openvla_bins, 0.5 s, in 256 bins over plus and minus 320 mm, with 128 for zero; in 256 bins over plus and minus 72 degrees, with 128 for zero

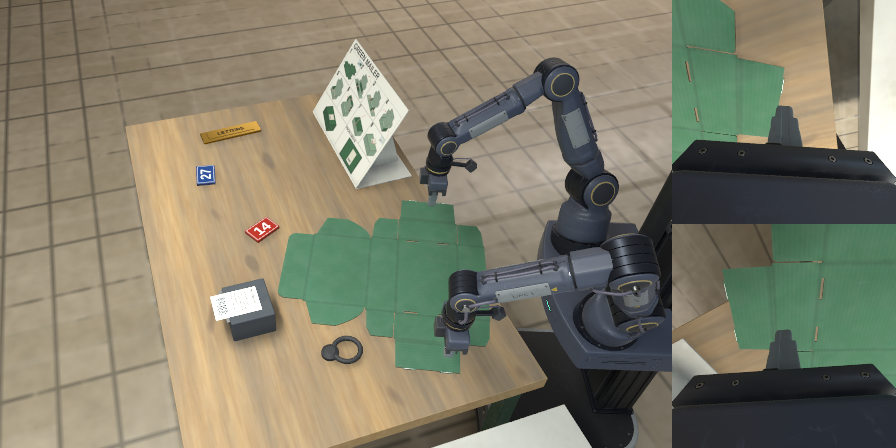R 272 -64 1812, -3 70 72, -3 72 -70, 0. L 259 293 1469, -3 70 72, -3 72 -70, 0. Base. Camera 1350, 3 -70 -72

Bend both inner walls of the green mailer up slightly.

128 128 128 128 128 128 1 128 128 128 128 128 128 3 133 143 122
